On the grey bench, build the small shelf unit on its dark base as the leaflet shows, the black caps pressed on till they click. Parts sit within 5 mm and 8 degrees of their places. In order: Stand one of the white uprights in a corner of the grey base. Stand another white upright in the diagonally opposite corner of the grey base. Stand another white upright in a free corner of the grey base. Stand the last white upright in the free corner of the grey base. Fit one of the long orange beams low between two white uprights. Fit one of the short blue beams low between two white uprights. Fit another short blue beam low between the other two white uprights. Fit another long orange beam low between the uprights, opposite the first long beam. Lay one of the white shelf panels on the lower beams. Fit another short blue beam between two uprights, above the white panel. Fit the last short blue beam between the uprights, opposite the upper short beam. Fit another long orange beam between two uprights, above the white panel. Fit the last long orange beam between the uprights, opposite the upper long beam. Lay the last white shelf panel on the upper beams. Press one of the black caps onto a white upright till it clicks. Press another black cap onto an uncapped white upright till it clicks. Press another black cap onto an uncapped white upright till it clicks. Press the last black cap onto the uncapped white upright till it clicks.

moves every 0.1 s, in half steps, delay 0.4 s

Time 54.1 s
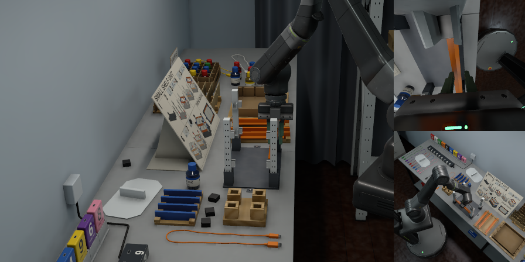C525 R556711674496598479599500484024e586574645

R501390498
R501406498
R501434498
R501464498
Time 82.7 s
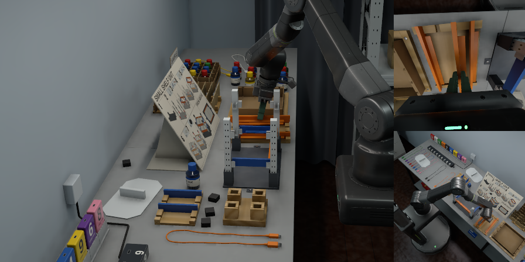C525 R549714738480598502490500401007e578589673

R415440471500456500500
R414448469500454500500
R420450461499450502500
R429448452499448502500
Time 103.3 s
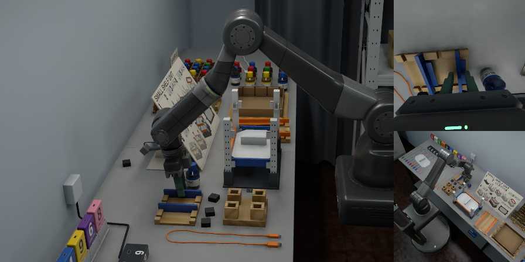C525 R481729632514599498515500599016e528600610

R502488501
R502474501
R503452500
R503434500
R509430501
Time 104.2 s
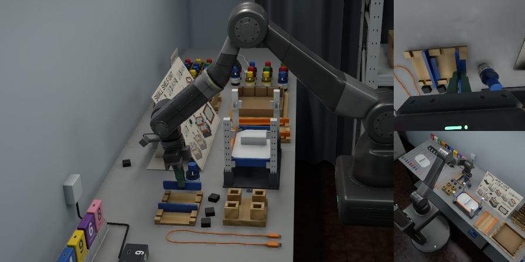C525 R481720632514599498515500599007e532594610

R580402515
R580402515
R582402516
R586408517
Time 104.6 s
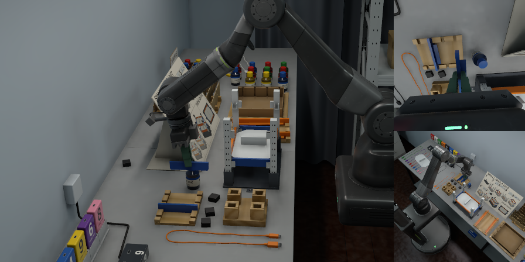C525 R489703633513599498515500599007e544581610

R590418518500502500500
R595442518
R593472517
R574508513500500497500
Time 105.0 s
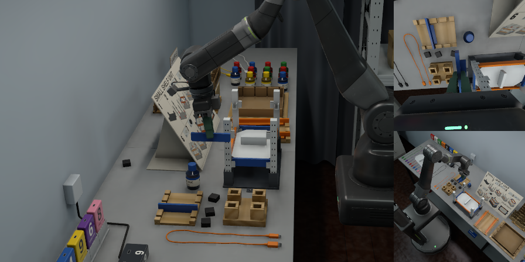C525 R506682637513599498515500599007e565565610

R550536509
R524550505
R507546500
R501526498
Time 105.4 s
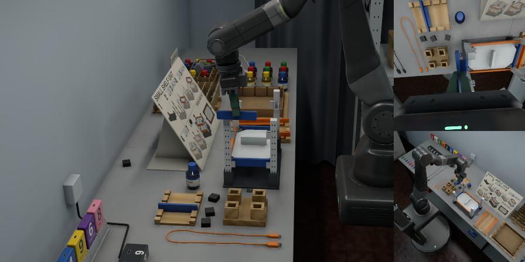C525 R526670641513599497516501599007e585556609

hold
hold
hold
hold
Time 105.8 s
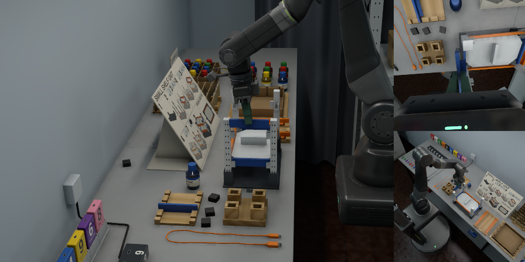C525 R533679642514599497516501599007e583557610

hold
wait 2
R500502503502496501500
R501506506502490501500
R503506510500488500500
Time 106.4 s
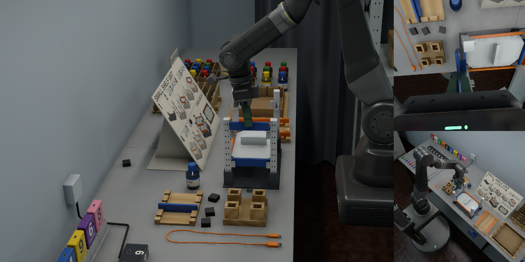C525 R533680642514599497516501599007e582557611

R505506511500490500500
R506504509500492500500
R508502506
R509502509500504500500
R506502512500512500500
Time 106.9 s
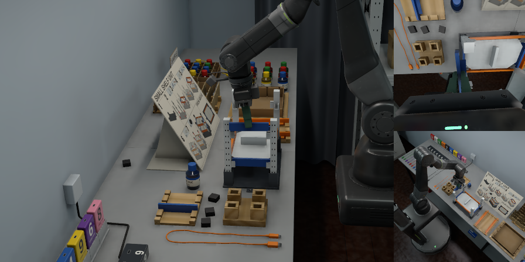C525 R533681643514599498510500600007e581557611

R502504514500514500500
R499510512500512500500
R498518506500508500500
R500524500
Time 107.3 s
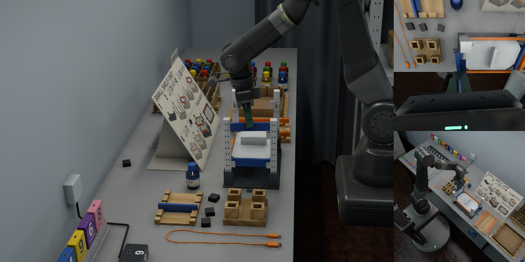C525 R534682645514599499508500600007e581558612

R503524500
R503518500
R501510498
hold
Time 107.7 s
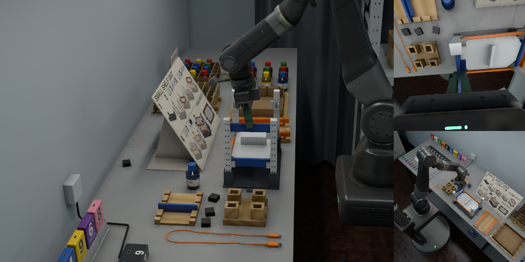C525 R534684647514599497516500599007e579559614

hold
R503502500500500500517
hold
hold
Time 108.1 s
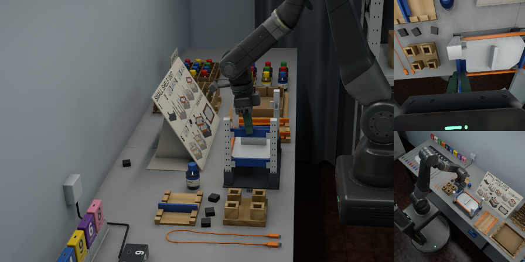C525 R534688648514599497517500599007e576560615

hold
hold
R501500498
R501496498
R501478498
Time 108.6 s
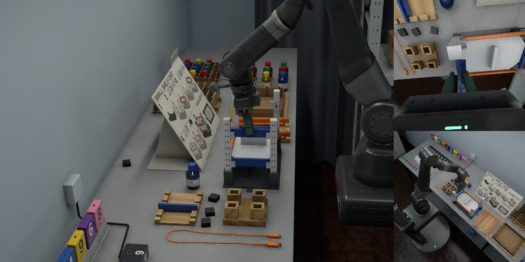C525 R534688648514599498516500599024e576560615

R501458498499500502504
R500454493
R497464483
R485490452
R470518425
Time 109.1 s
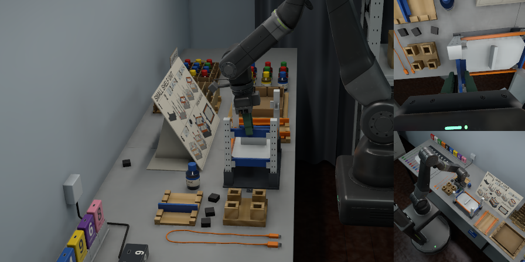C525 R534687647514599497517500599024e577560615

R450536408
R429542406500500500500
R411546418
R400548434500500500500
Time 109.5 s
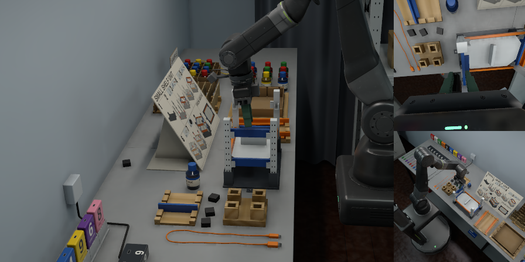C525 R532680643513599497517501599028e582557611

R390546451
R383546464
R384554474499498502500
R391562477
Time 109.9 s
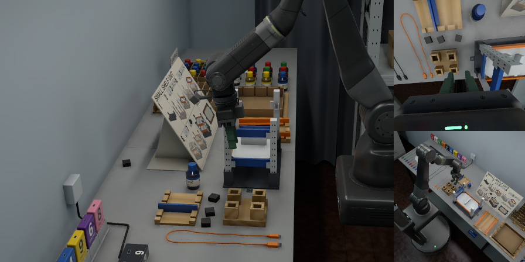C525 R518689624514599498516500599028e569563604

R410576482
R432586489
R462578495
R488556499
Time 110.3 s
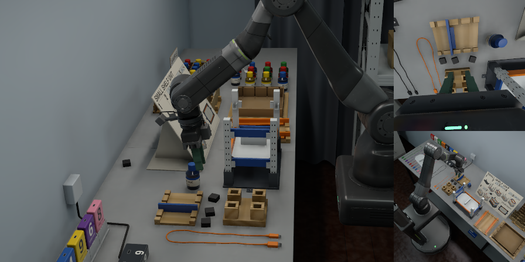C525 R496698615514599498516500599028e548576600

R500528503500500503500
R503508502
R502500501
hold
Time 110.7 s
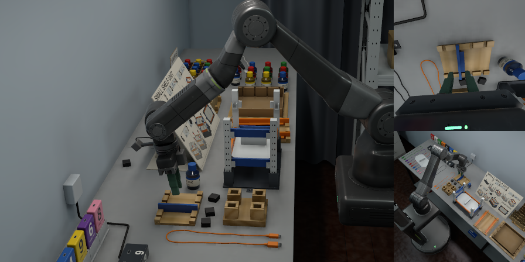C525 R478717611514599498515500599028e533592598

hold
R500514503
R500530503
R502538501
R502534501500500500472
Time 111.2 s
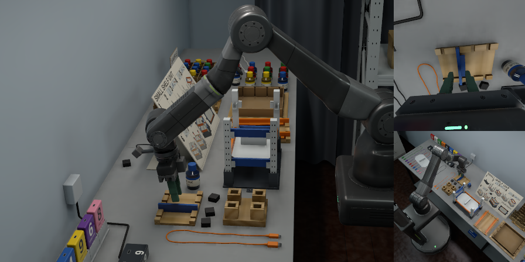C525 R478721612513599498515500599028e531595598

R502520501
R502508501
hold
hold
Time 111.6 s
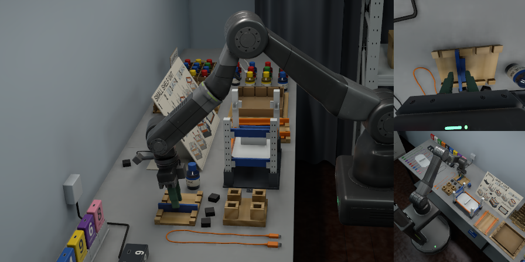C525 R477727612514599498515500599028e529598598

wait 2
R503488500
R503472500
R502448501
R502428501
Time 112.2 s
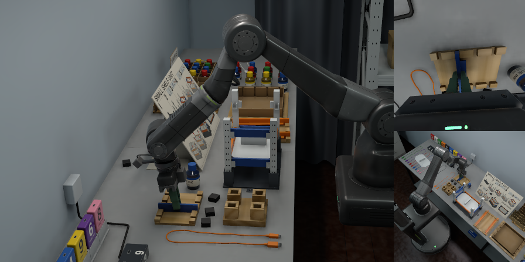C525 R477729612514599498515500599007e528600598

R503416507500506500500
R504416518500514500500
R509424543500530500500
R510436566498546499500
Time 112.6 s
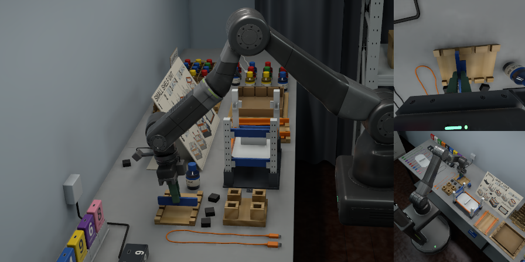C525 R477721612513599498515500599007e530596598

R512450580498556499500
R514462584500560500500
R517468583500562500500
R521470581500562500500
